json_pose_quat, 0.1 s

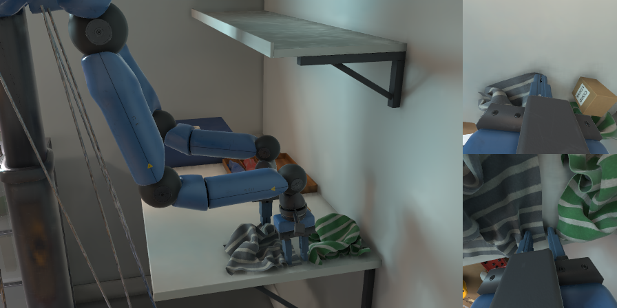R 515 -236 16, 9 -1 -100, 99 -8 9, 32. L 502 -48 30, 0 1 -100, 100 -8 0, 2. Base. Camera 38 -1222 709, 28 90 -35, 95 -30 -1
{"right": {"position": [0.515, -0.236, 0.016], "rotation": [0.034, 0.733, 0.678, 0.030], "gripper": 0.032}, "left": {"position": [0.502, -0.048, 0.030], "rotation": [0.003, -0.734, -0.679, -0.001], "gripper": 0.002}, "base": [0.000, 0.000, 0.000]}

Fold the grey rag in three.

{"right": {"position": [0.517, -0.236, 0.012], "rotation": [0.020, 0.734, 0.679, 0.017]}, "left": {"position": [0.503, -0.048, 0.030], "rotation": [0.003, -0.734, -0.679, 0.000], "gripper": 0.000}}
